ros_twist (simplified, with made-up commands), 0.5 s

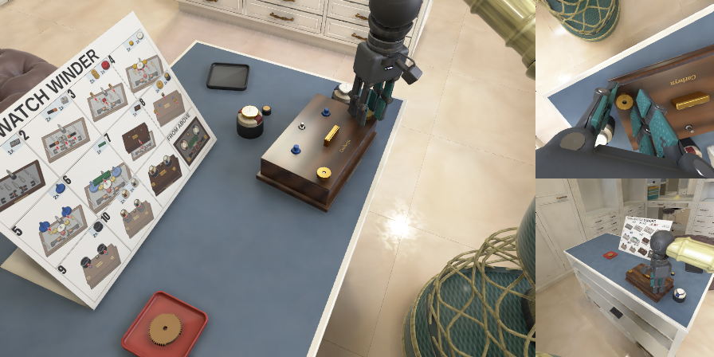R 573 -169 87, 0 1 -100, 90 43 1, 33. Base. Camera 768 518 653, 0 -65 -76, -100 -4 3

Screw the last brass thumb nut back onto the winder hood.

twist: {linear: {x: 0.001, y: 0.000, z: -0.001}, angular: {x: -0.01, y: 0.00, z: 1.96}}
gripper: {position: 0.033}
cmd_vel: {linear: {x: 0.000, y: 0.000}, angular: {z: 0.000}}
